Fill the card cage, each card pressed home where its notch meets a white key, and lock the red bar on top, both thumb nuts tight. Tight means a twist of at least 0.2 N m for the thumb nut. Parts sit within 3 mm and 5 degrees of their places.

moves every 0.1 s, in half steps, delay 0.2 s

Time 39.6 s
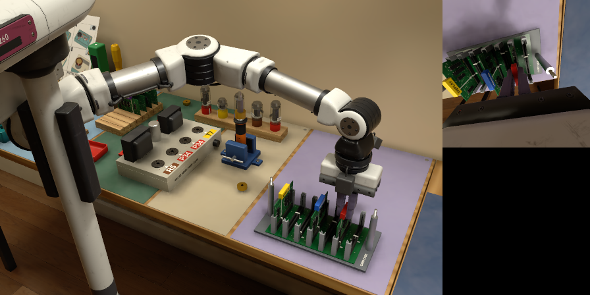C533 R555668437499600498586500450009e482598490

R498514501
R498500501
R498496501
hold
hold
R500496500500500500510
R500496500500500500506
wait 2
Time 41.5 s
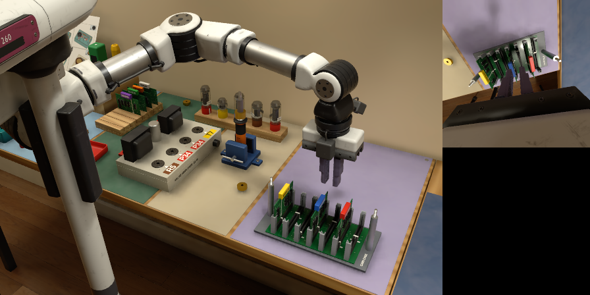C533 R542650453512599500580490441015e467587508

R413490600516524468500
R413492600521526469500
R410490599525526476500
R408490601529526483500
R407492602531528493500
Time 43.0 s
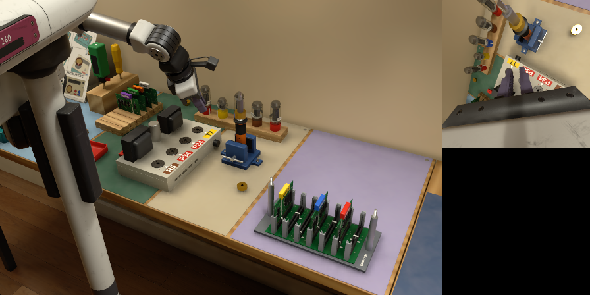C533 R475646527530589533507533406015e369580527

R400506598510532533500
R399506597501528534500
R398510595492526533500
R399510592482526532500
R400510589472526528500
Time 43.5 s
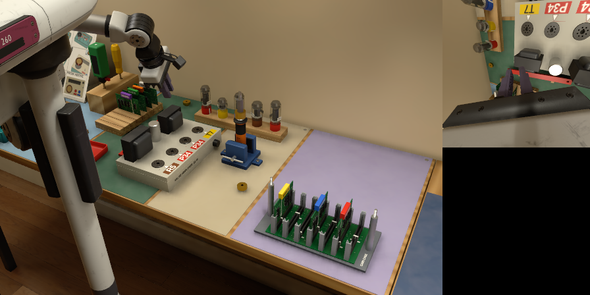C533 R450647552515593533472536411015e353578517

R401510588469522523500
R401510588469520518500
R407514583473518514500
R417518577479516508500
R433526563486514504500
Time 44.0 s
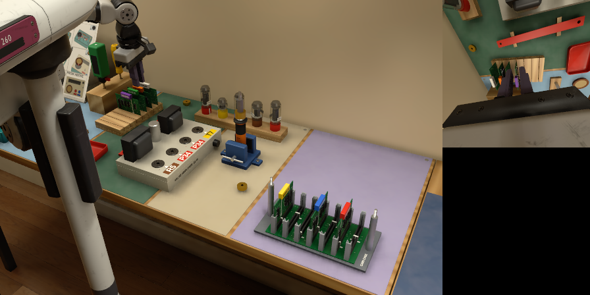C533 R424651577501600505450505414015e351582518

R451534547492510502500
R472532528497506502500
R489518513
hold
hold
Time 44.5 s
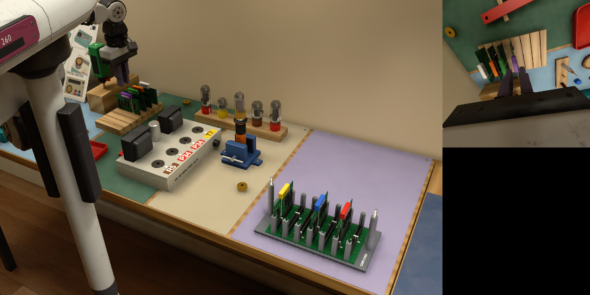C533 R415657586500600499444500417015e353588520

hold
hold
R500526500499502498500
R503550501
R503560501
R501548502
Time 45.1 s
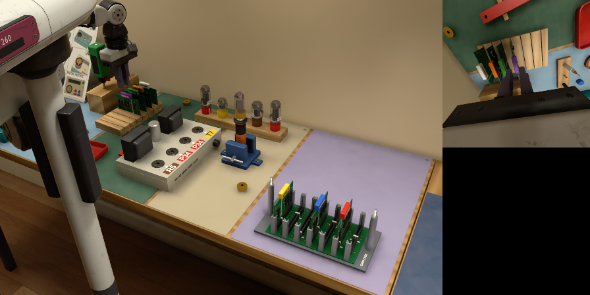C533 R415661586501600499444500417015e352591521

R501534502
R501522502500500500485
R504510502
R501504502
hold
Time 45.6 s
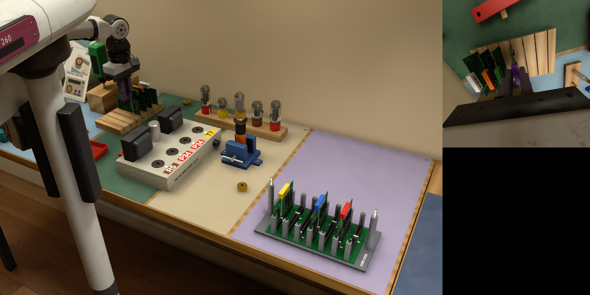C533 R416670586501600499444500417012e353595522

R500496500
R500478500
R500452500
R500424500
R502406496
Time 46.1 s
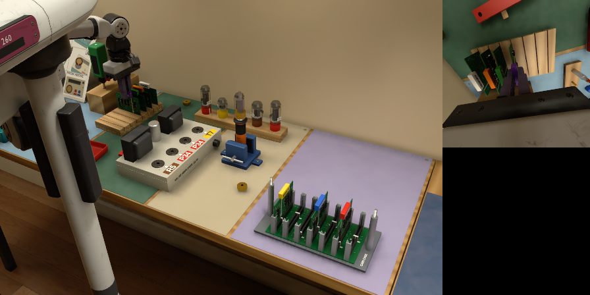C533 R416665586501600499444500417009e353593522

R513394483502496499500
R524396462506490499500
R544422432514486496500
R562454408524482493500e468456458
R574478394531480489500e460490463
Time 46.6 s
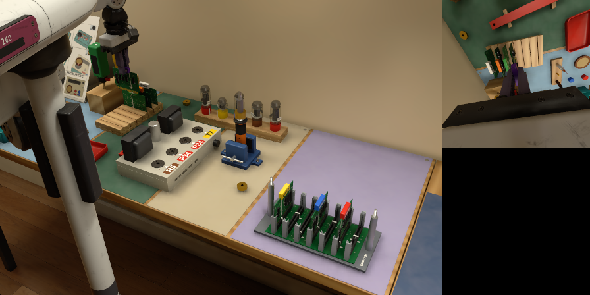C533 R420642579502600505449505414009e351580517

R578484392535478484500e464502470
R579486393533474478500e474496476
R578488392529470474500e490482483
R581488389518468471500e504486500
R582490387507466468500e521520527
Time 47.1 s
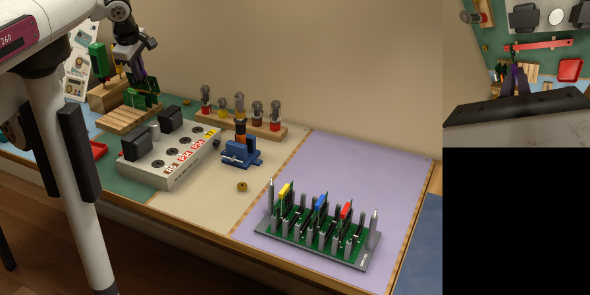C533 R439637552512594533471535411009e344576509

R585492387491464468500e539528547
R586494386480460470500e559512553
R589494387473458474500
R592496388470456476500
R594498391470454476500
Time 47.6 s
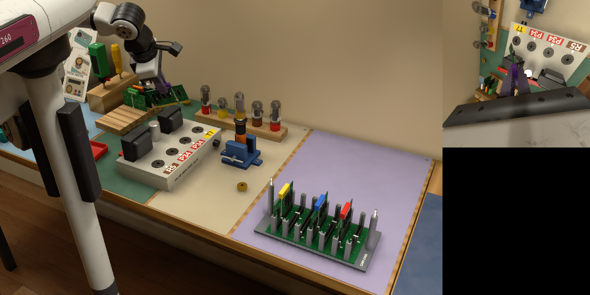C533 R459635523523592532510531405009e356577519

R596500395471454475500e615502553
R600500397475456473500e624520552
R603498400475458473500e633516540
R605500403473460479500
R604502404471462487500
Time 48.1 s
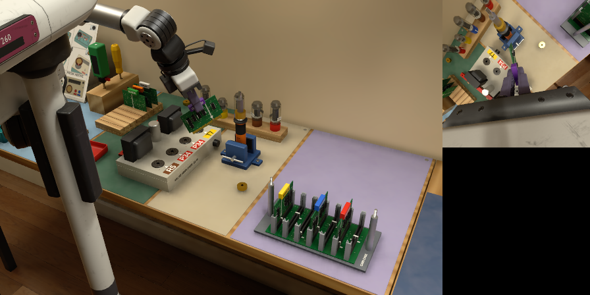C533 R483634496532592520549502413009e386577531

R603506407469464499500
R601508408469466514500
R601506408473470525500
R598506407477474532500
R598510410484478532500
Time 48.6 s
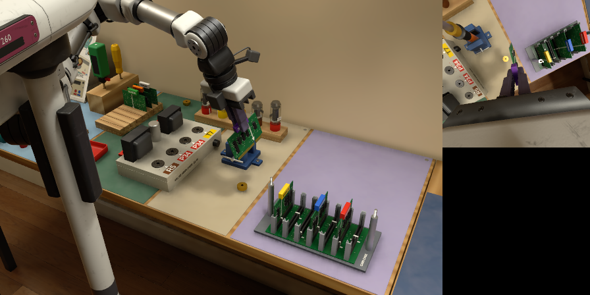C533 R508636472523597506574487434009e426574529

R595518414489480529500
R582534426494482522500
R562552445498486513500
R535562472
R514562492500498500500
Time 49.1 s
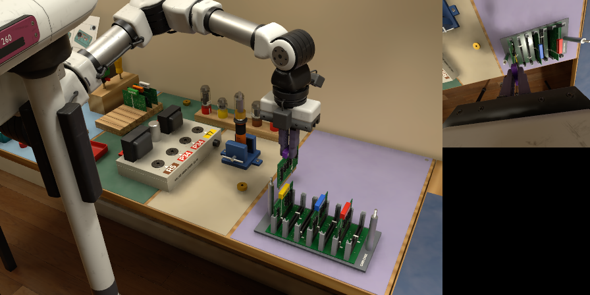C533 R529643452498600499585501448009e460578511

R501540502
hold
R500502500
R500500500
hold
R500506500499500498500
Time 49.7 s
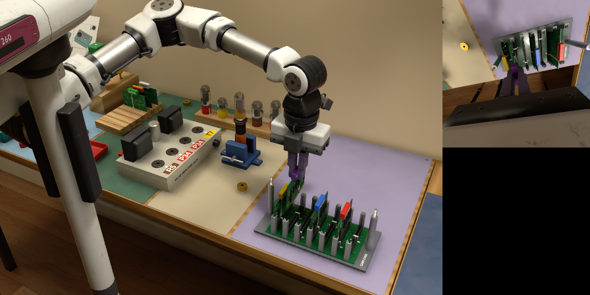C533 R531651451498600499586501449009e463583510

R499522503e500518507
R499534503
R499536503
R500536500
R499538498
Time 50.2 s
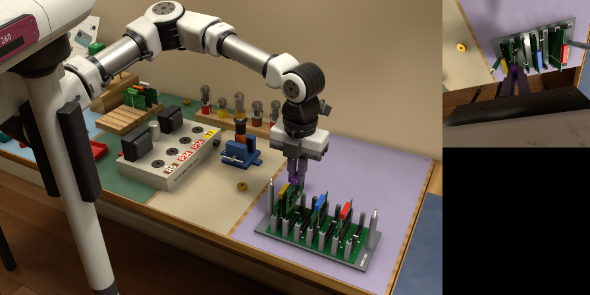C533 R531657452499600499586500449009e463586511

R499542498
R498542501
R500538500
R500534500
R499528498
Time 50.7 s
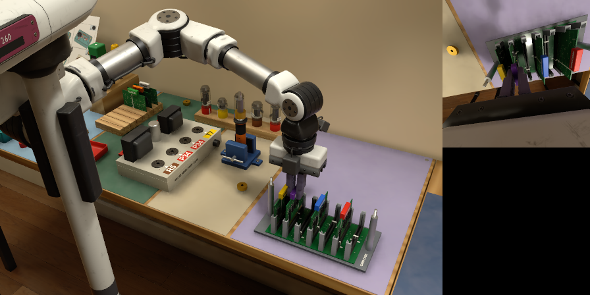C533 R531667451499600498586500449009e464591512

R498532501
R498534501500500500500
R498534501
R497524499
R497506499
R497498499
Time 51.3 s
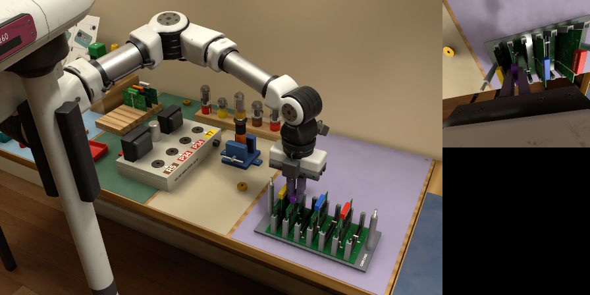C533 R531667451500600498586499449009e465591512

R497496499
hold
hold
R497496499500500500510
R497496499500500500506
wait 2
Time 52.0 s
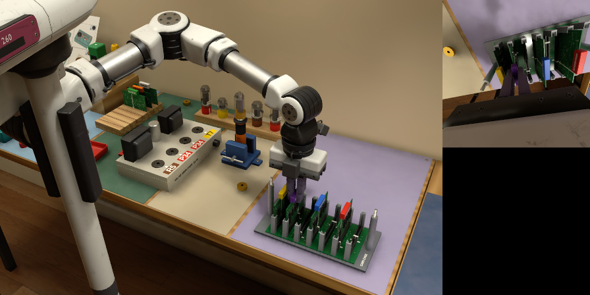C533 R531667451500600498586500449009e464591512

hold
hold
R503480501
R501444502
R486422520502504496500
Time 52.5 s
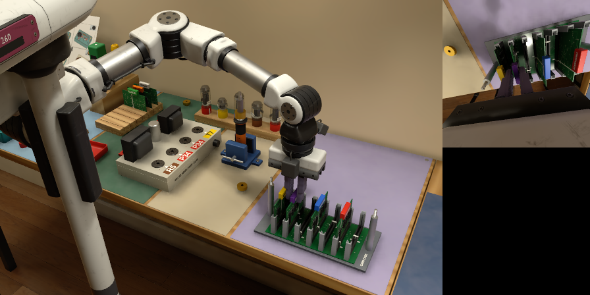C533 R531666451499600498586500449015e464590512

R460426554504512491500
R435448587506518483500
R425468605508520474500
R422482608514522469500e347482572
R423488610522524466500e340490560
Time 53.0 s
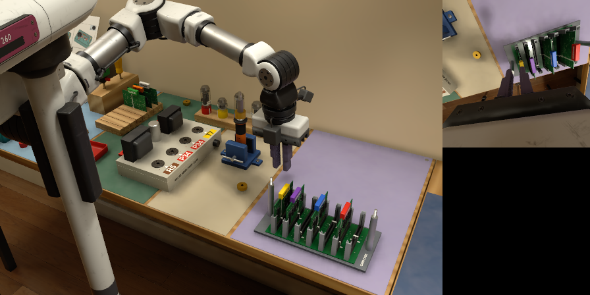C533 R520650466512599502580492441015e444580523

R420490612528528469500e338486540
R418488613532530476500e339482523
R415490613535532489500e349508515
R415492613536534502500e362522507
R414496614533536513500
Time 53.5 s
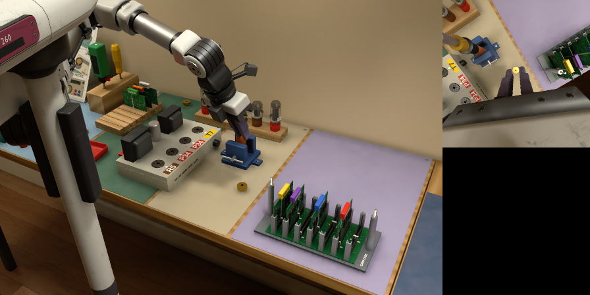C533 R501647495538591518560491420015e404578533

R411496613533538520500
R410496611531540526500
R409498609531542528500e398508472
R410500611529542529500e407520472
R410502611527542530500e414508465
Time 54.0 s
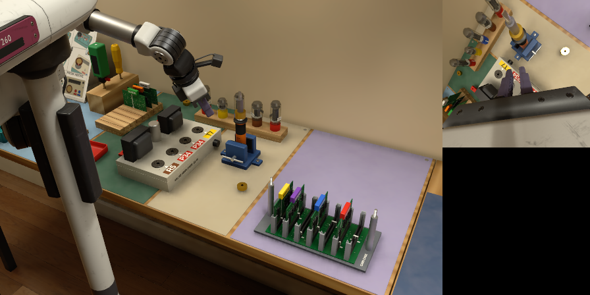C533 R479646523532589532529523407015e374578528

R410502611524542532500e427486459
R408502608520540534500e439484459
R408506608511536535500
R407508606500534535500
R408508603487532533500
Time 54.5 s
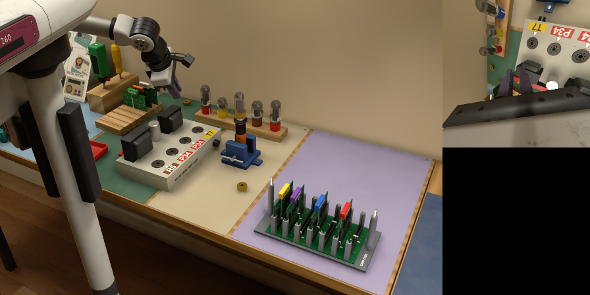C533 R457647551521590539487542410015e356578519

R407510599475530533500
R409512598468528528500
R411512597465526523500
R415514592466524518500
R422518583472520512500
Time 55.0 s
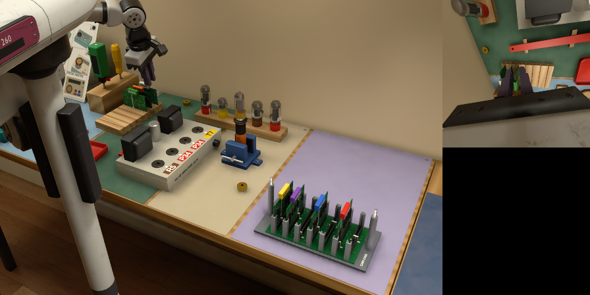C533 R434650577505599516456516412015e355580520

R437526570481514507500
R454536552490510503500
R474532531497508502500
R488518514
hold
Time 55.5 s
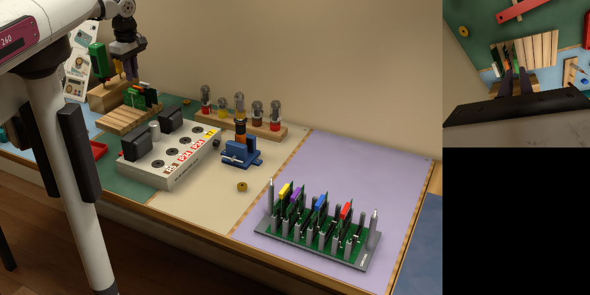C533 R420657593500600500444500417015e360589525

hold
hold
R501524497499500498500
R500548496498500497500
R500558496
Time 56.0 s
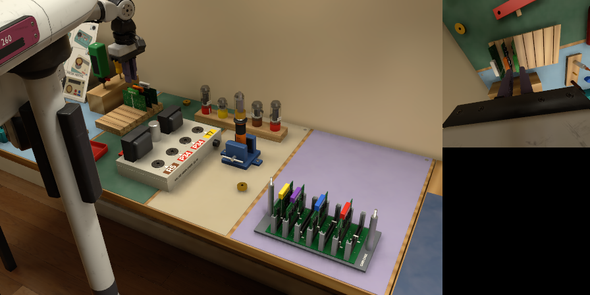C533 R420658593500600500444500417015e360590525

R499548498
R499532498
R499522498500500500485
R499512498
hold
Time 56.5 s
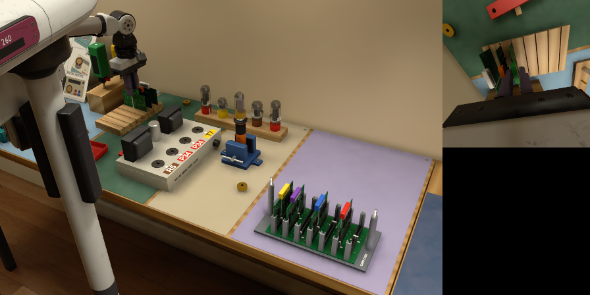C533 R420669592501600499444500417015e359595526

hold
hold
hold
R500496500
R500476500
R500450500
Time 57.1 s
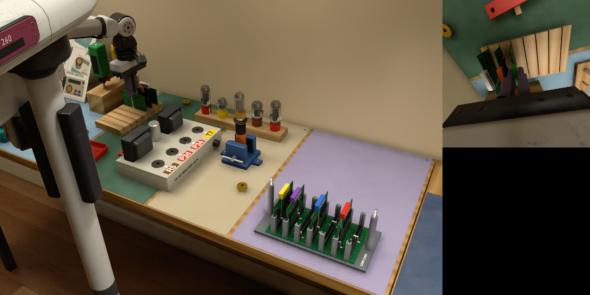C533 R420670592501600499444500417009e359595526

R502420499
R504402495
R515392477502504499500
R529398455506508499500
R549426425513512499500
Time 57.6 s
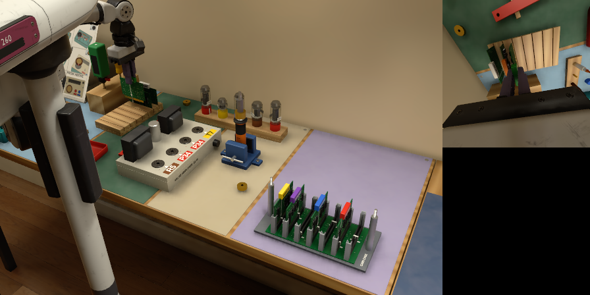C533 R420653592501600499444500417009e359586523

R565456401520514498500
R573480387525516495500e461478465
R576488385530518492500e462506476
R578490384533522490500e470508481
R581488385532524488500
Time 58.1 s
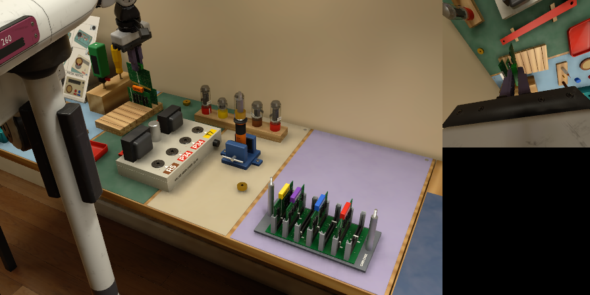C533 R434639569504599515435515425009e351577515

R580486383528526488500
R581488382522528490500e515506514
R583490381512532493500e532524535
R586492382504536495500e551518544
R589492383497538499500
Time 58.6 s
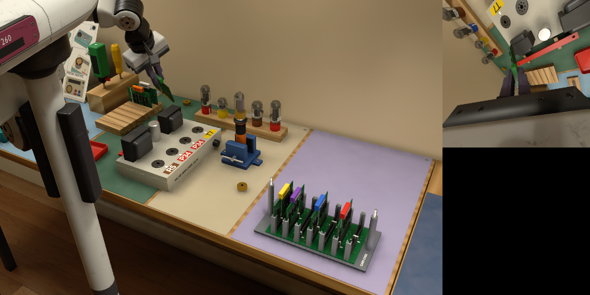C533 R453635540519591537424538448009e352577516

R590492384496538500500
R592494385496540500500
R596496388497542499500
R600496390499542498500e630514547
R605496394501542497500e641528542
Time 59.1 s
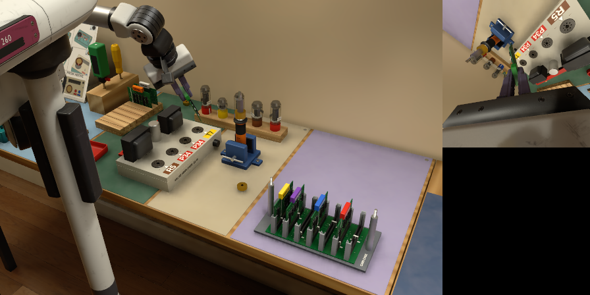C533 R475634510531591527411537475009e375574527

R607498398501542495500e639520527
R608500399503540494500e637498508
R609500401501538495500e639496495
R611502404500536500500e643498483
R611504409498534508500e647500469
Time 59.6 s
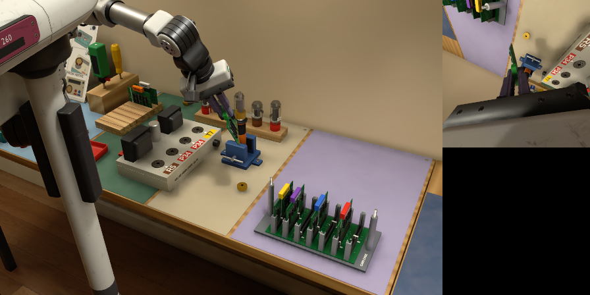C533 R500633483541590516409540508009e411577532

R610506412497530518500e650504456
R610506414496528525500
R611508416495524531500
R609506417497522534500
R608506415498520536500
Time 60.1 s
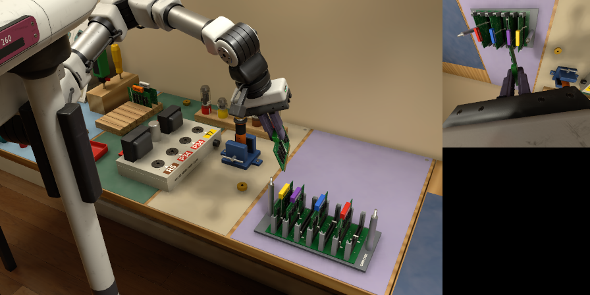C533 R528635460530595503410528533009e449578520

R606508416499518533500
R606516419499516526500
R592534432501514518500
R572550448502510511500
R540564474500506504500
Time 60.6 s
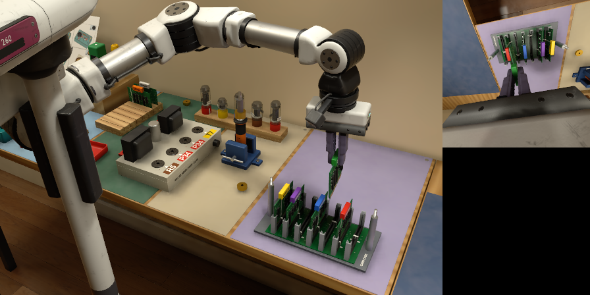C533 R554638439502600499412503548009e480585488

R518564494
R503544505
hold
hold
hold
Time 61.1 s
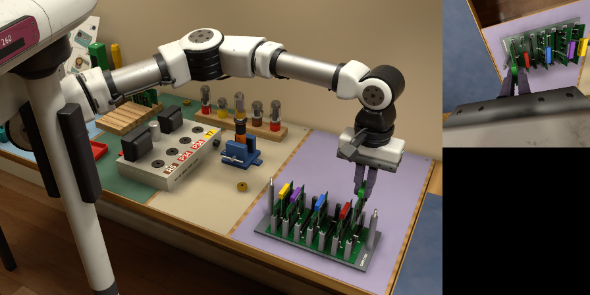C533 R561651433499600499414499551009e485592482

hold
R499518503
R499534503
R499542503
R500536500
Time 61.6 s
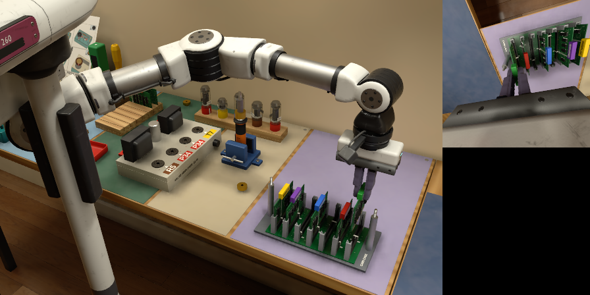C533 R561654434499600499414499551009e485594483

R500536500
R500540500
R500542500
R499542498
R499536498
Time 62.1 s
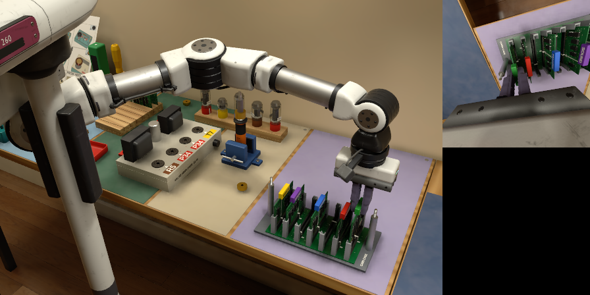C533 R561664434499600499414500551009e485598483

R497532499
R497526499
R497530499
R497532499501500502500
R497528499
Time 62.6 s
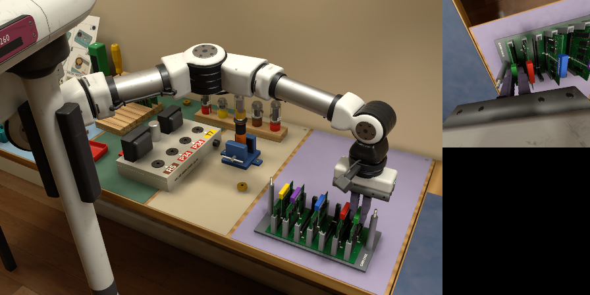C533 R561668434499600499414500551009e485601483

R497514499
R497500499
R497496499
hold
hold
R497496499501500502510
R497496499501500502506
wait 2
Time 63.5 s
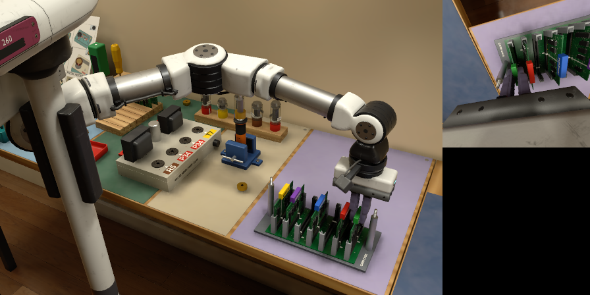C533 R561668434499600499414500551009e485600483

R500496500
hold
R500478500
R500442500
R483418519500496496500
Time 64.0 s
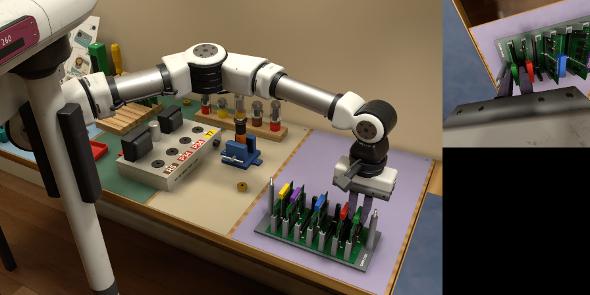C533 R561667434498600499414499551015e485599483

R453424551499490491500
R426446583500486484500
R411470597500486477500
R408484601502484468500
R407490602503480466500
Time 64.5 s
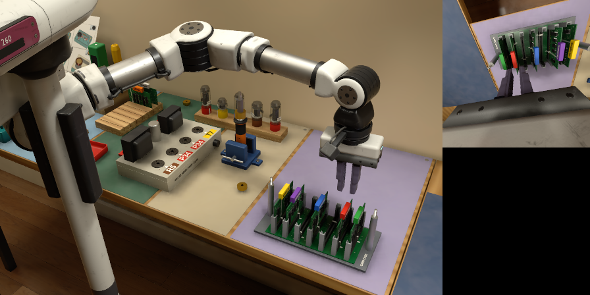C533 R551651445507600499411507545015e471588503

R406490604505478465500
R406490604506476466500e352484587
R406490604505474469500
R406490604506472475500
R402492606504468484500
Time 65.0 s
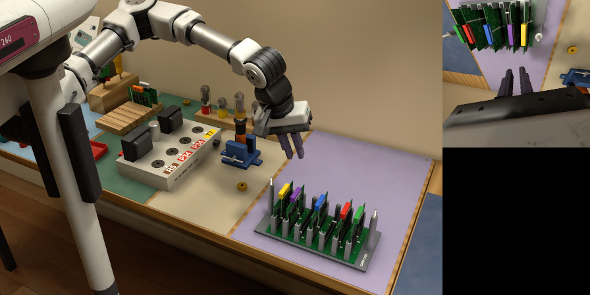C533 R528647471536593507410533529015e435582528

R401494607502466492500
R401496607499464498500
R402498609498462501500
R402500609497458502500
R402500609498458501500
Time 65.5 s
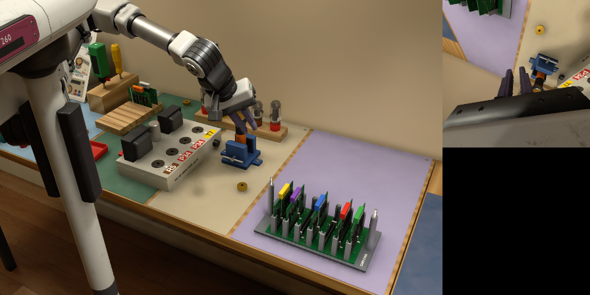C533 R504646498542588521410542503015e400580534

R403500611498458501500
R404502612500460500500
R404502612500460500500
R406504611500460500500
R407504613498462501500
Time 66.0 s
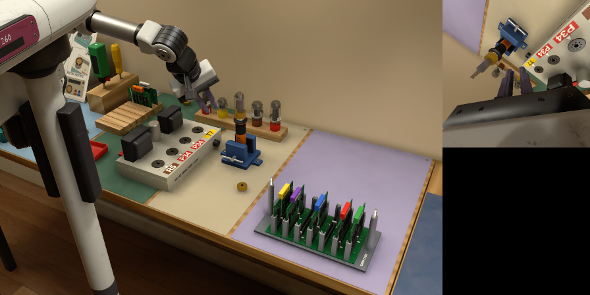C533 R480646527533589533414542470015e371581528

R407506613493464504500e436512470
R406508611486468508500e454512476
R406510609479470512500e470510485
R408510608476472514500e488510495
R409510605471474515500
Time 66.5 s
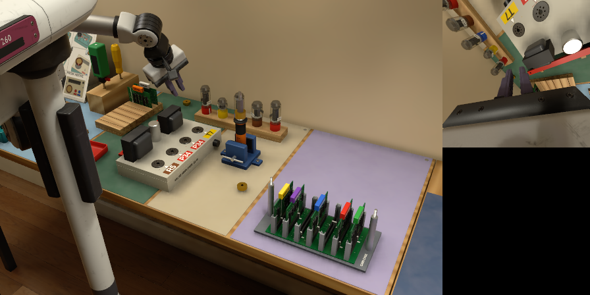C533 R457647555518592534426536443015e356583521

R410510604468478512500
R410512604467480510500
R416514601470482508500
R422518592476484507500
R438524576486488504500
